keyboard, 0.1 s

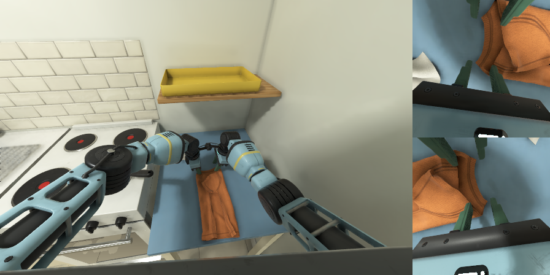R 53 610 483, -27 96 4, -15 -8 98, 38. L -40 611 464, 18 98 10, 14 7 -99, 38. Base. Head -3 40. Camera 1448, 0 64 76, 100 0 0

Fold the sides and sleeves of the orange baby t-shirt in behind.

R> f4 L> f4
